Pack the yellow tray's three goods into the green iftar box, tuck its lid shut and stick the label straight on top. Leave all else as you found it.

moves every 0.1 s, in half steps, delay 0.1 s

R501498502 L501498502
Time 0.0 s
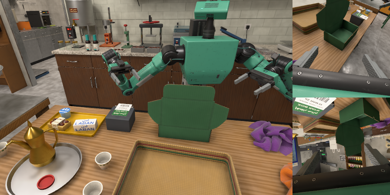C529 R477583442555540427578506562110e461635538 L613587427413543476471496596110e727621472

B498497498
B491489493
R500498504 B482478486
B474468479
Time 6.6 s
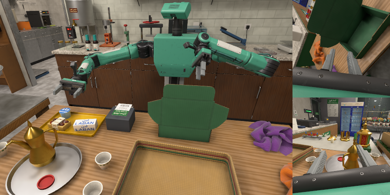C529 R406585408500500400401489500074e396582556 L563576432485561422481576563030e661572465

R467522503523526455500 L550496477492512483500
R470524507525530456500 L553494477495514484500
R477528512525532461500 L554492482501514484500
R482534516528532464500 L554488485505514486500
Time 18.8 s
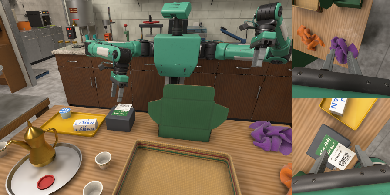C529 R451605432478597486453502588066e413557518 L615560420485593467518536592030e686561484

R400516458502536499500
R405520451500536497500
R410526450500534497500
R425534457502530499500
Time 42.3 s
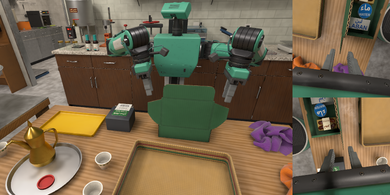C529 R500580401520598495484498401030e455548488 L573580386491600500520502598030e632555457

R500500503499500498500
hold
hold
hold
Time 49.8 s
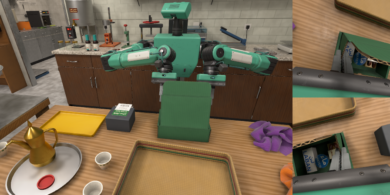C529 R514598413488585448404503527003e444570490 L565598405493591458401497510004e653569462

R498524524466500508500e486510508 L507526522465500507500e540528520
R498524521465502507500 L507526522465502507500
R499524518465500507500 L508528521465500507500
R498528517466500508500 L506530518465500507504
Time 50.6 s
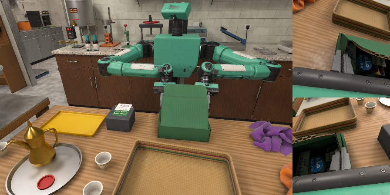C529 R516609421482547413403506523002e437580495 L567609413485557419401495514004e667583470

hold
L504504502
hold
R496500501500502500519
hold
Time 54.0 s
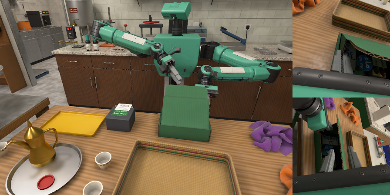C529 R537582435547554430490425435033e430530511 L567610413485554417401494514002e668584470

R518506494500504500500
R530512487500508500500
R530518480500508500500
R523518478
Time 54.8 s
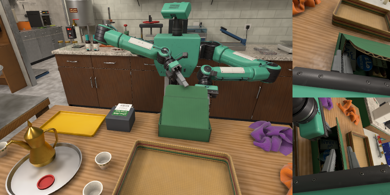C529 R545588427543553427487424436025e438535502 L567610413485554417401495514002e668583470

hold
R500498503500500500492
hold
R500498503500500500495
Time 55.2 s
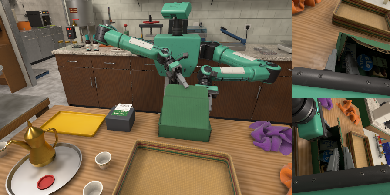C529 R545588427543554428487424436012e438534502 L567611413485554417401494514022e668584470

hold
R500500503500500500497 L502494506
L510478530502502499500
L523462553502506496492
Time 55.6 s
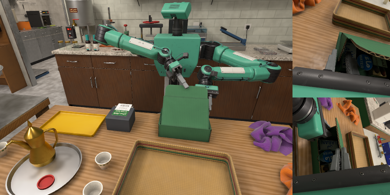C529 R545588427543554427487424436002e438534502 L568609416485555418401494515022e669583471

L547460545506518491500e566464541
L566468521508532484494e591456564
L558474491511540482500
L534476469513542480497
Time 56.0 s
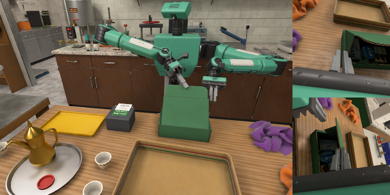C529 R545588427543553427487424436002e438534502 L579603421476560424405501531006e680577479

L510470450511542482500
R498500501497500500500 L494466439511542482500
R498504504487500502500 L481464434510542480500
R498508507474500505500 L472464433510542480500
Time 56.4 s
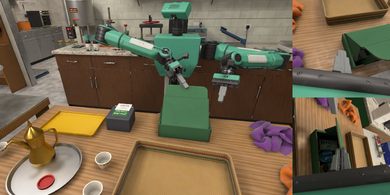C529 R545588428542551425488421439002e438536502 L580596408463572441422510562000e683569481

R498510507465500507500 L467472437510542480500
R498510504462500506500e491556484 L462480443511540482500
R500510503462500506500 L453494455511540482500
R500510503463500508500 L448504461510542480500
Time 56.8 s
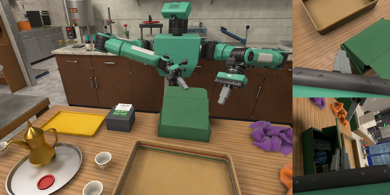C529 R545590429541535416491409458002e437544499 L573592396458580458443513581000e673566473

R500508503463500508500 L440520470510542480500
R498508501460500507500 L436530478510542480500
R498510501460500507500 L431540485510542480500
R498510501460500507500e504552489 L427546490510540480500
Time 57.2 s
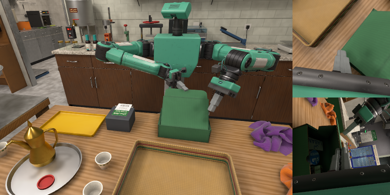C529 R545593429539514409497401484002e436556496 L560597390460589478473511596000e655564463

R498510501463500508500 L424548492510540480500
R499510498463500508500 L427548493511540482500
R499510498463500508500 L427548493511542482500
R498508497462500509500e510544493 L433546491510538483500e412506494
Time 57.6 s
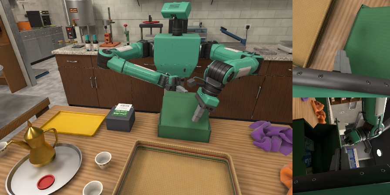C529 R545595429540491409502401511002e437567494 L544608387469595498504504600000e630566456

R498508497462500509500e514538492 L456528495504524489500e399502499
R500506490462502506500e514538492
R500506490462500506500e518536491
R500508493465500507500e518528491
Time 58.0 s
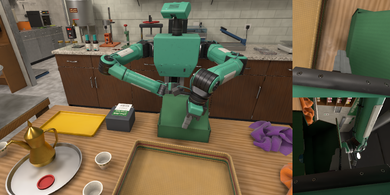C529 R544598427541466415508409540002e440577493 L537613386476597505519500598000e611566455

R500504497476502505500e511518494
hold
R501496502498500501500
hold
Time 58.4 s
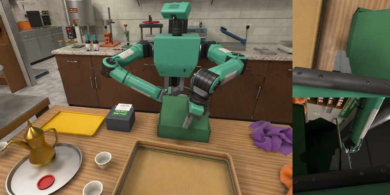C529 R544599427542460419510413548002e442579492 L537613386476597505519500598000e611566455

hold
R501498504
hold
L502498503
hold
R501498502 L502498503
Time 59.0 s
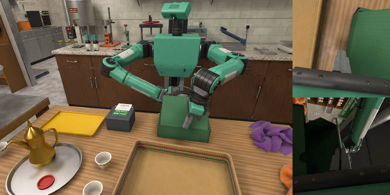C529 R544599427542460419510413548002e441579492 L537613386476597505519500598000e611566455

hold
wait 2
R501498504498500501507 L500524513
R501498502500500500500 L498548521500502500500
R500506497510502497507 L501548522
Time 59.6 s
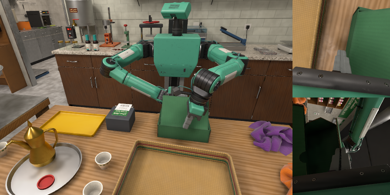C529 R544599427542460418510413548003e441579492 L537616388476597505519500598000e613569455

R500512493522502496500 L503528518
R498518491529502495500 L502512513
R497520490532502493507e494488502
R496522488532500493507e494484502 L500508507497500500500
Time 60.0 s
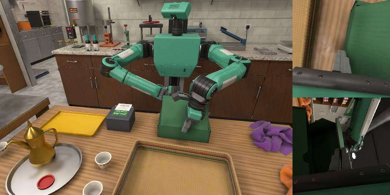C529 R544600426540468414508408538005e441579493 L537621389476597504519501598000e616571455

R495520486535500493507 L500508507493500500500
R496520485535500493507 L500508507493502500500
R498516487535502493507 L500508507493502500500
R498514487535500493507 L499508506491500502500
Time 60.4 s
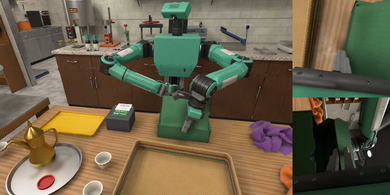C529 R544604424539485409504402517014e439576493 L537621389475597499519506598000e619571455

R496512488534500492516e496468501 L499508506491500502500
R497512490537500492500 L499506506491502502500
R499510496538500494500 L501506504490500500500
R501510502540500493500 L501504504488500501500
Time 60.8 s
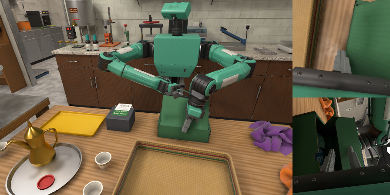C529 R543607422539509408498401490031e438568494 L537621389474596491520514597000e623571455

R502512506538502491504 L500504503485500504500
R502512509538502491500 L500504503488500504500
R503510510537500492516e504456502 L500504503491500504500
R504514515537500492500e502452503 L500504503488500504500
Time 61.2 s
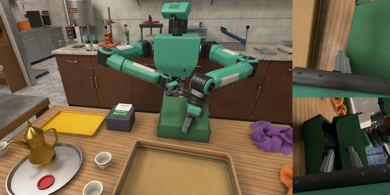C529 R544609423539528412492406467036e438563495 L537621389473595484519521596000e626571455

R503516518537500492511 L500504503485500504500
R504520519535500493500 L500504503484500505500
R505520516531500494500 L498504501482500506500
R504524512519500496500 L500504500482500506500
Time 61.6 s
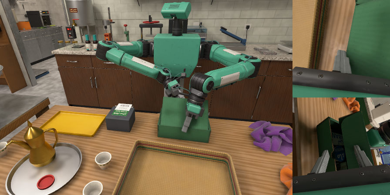C529 R545613428542549424487420442062e439553495 L537620389471592475519531593000e631570456

R502526506 L500502500481500504500
R501528502 L500502500481500504500
R501526502 L498502501484500505500
R501522502 L500502500484500505500
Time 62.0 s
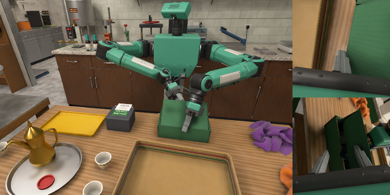C529 R545617430543552426486423438062e438555495 L537620388468588464518543588000e634571456

R501518504 L500500500482500503500
R502516506 L500500500484500502500
R503514508 L500500500485500504500
R502510509 L500500500485500504500
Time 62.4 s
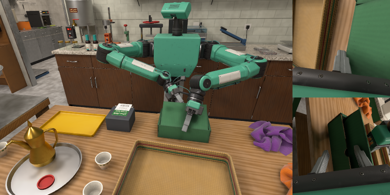C529 R545621431543552426486423438062e438559495 L537620388466582454517554583000e638571457

R502506509 L500500500485500504500
R495496514e500490503 L500502500482500503500
R489486518e492484509 L500502500481498504500e508506504
R485482524 L500500500479498506500
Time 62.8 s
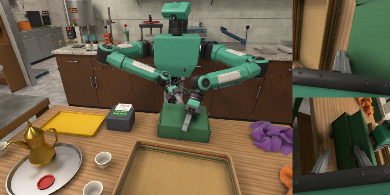C529 R545621434543553426486423437062e437558495 L537619388464575444516564575000e641572458

R486482525 L500500500481500504500
R492488516
L500500503494500502500
hold
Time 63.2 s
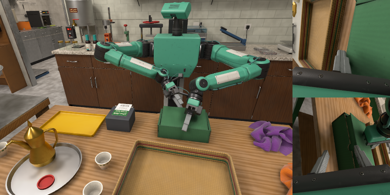C529 R543619437543553426486423437062e435557497 L537619387463568437514571569000e643573458

hold
R476480521498504504500 L502478506513500498500
R449460536496508508500 L507456512528500497500
R423448518494510509500 L508442527532500496500
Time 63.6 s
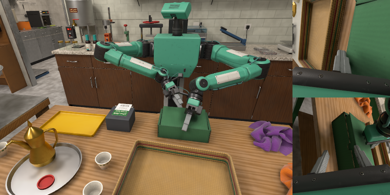C529 R541618439541553426486423438062e434555499 L537618388463571439515569571000e643572458

R412448486494512509497e453452553 L509452538534500495500
R403452465494514509500e457452555 L509464551536500495500
R399458463496514511497 L511476562536500495500
R395464471496512511500 L514486572536500495500
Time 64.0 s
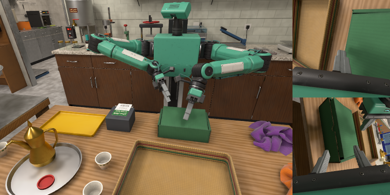C529 R520606437530552420486419442056e421544513 L539607397466586462516545588000e642563458

R393470481493512510497 L513490578536502495500
R392480496493512510500e454492565 L513492580535502493500
R391486512496514511497 L512496576534500495500
R395490534496514511500 L511514557520500497500
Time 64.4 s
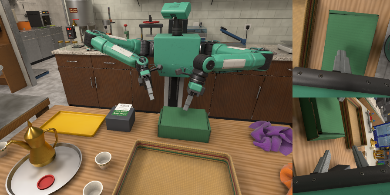C529 R497601434519551416488416447050e411542528 L542606413470594486518520596000e644562459

R403496554494512512497 L508536537
R412498569493512510500 L504546519502500499500
R421502575494514509497e453548593 L503542510
R429506569494512509500 L502534506
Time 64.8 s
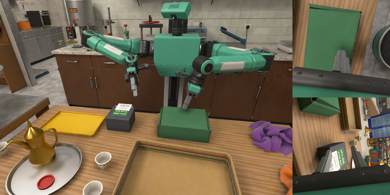C529 R477600446507548413490413451044e399549549 L543613420471595492518514597000e646566459

R441510555496508508497 L502526503
R467508533 L501516502
R490502513501502502497 L503500500
R501500502 L501466494
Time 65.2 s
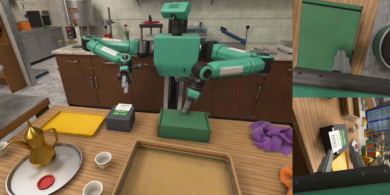C529 R466602455501546411491412454038e395555561 L543617420471595492518514597000e646568459

R503498500500500500497 L499432486
L494420469
R501498502500500500497 L491430449e465466494
L490450430
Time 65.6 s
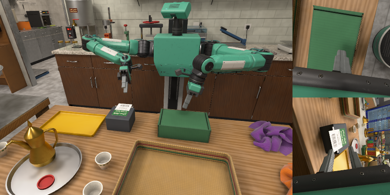C529 R466602456501547411491412454032e395555561 L542605415471595492518514597000e641561458

L486464422
L487474427
L490478440
L495486466
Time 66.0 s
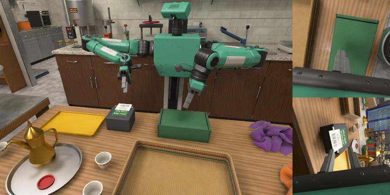C529 R466602455500547412491412453032e395555560 L539598401471595493519513597000e632559457

L500494490
hold
hold
hold
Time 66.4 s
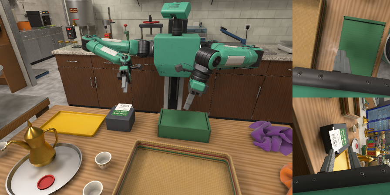C529 R466602455501547412491412453032e395555560 L538597396471595492518514597000e629558456

hold
hold
L503498500
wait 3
R510516490498490494500
R518536477497478490500
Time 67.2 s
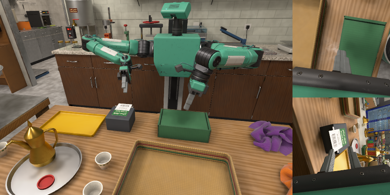C529 R466602455502547411491412454032e395556560 L538597396471595492518514597000e628558456

R518548471498474487500
R517546470498474487500
R511540464497480490500
R504534459498488494500
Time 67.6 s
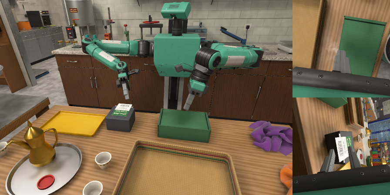C529 R470612448522544413491412453032e395561558 L538597396471595492518514597000e628558456

R501524462498494497500
R497514470e509502468
R498494481500500500500
R499478488500500500492
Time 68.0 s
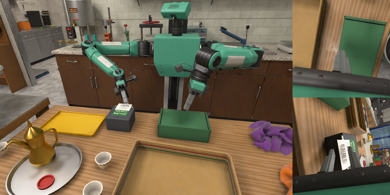C529 R469617440526542413491412454032e396562553 L538597396471595492518514597000e629558456

R500478497
hold
R501496502500500500492
hold
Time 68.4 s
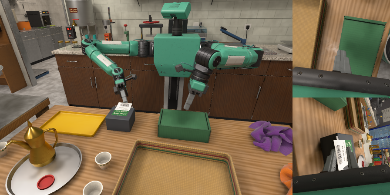C529 R469614439526542413491412454024e396560553 L538597396471595492518514597000e629558456

R503498500501500502493
hold
R502498503498500501497
hold
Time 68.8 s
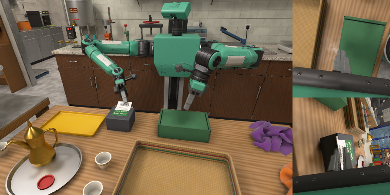C529 R469614439526543414491412453009e397560552 L538597396471595492518514597000e629558456

R501498502500500500497
R503496500
hold
hold
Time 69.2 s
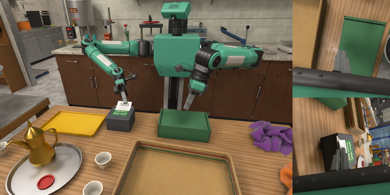C529 R469614439526543413491412454000e396560553 L538597396471595492518514597000e628558456

hold
hold
R506498501
hold
hold
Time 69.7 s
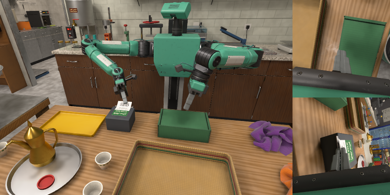C529 R469615439526543413491412454000e396560553 L538597396471595492518514597000e628558456

hold
R505476504487500502500
R505452506474500505500
R502440509468500507500
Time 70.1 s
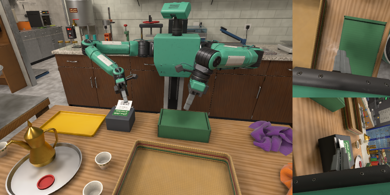C529 R470610440525535410493408462000e396563555 L539597396471595492518514597000e629558456

R504436509466500505500 L502498503
R520436507471500505500
R542442499480500503500
R572460489490500503500e518482431
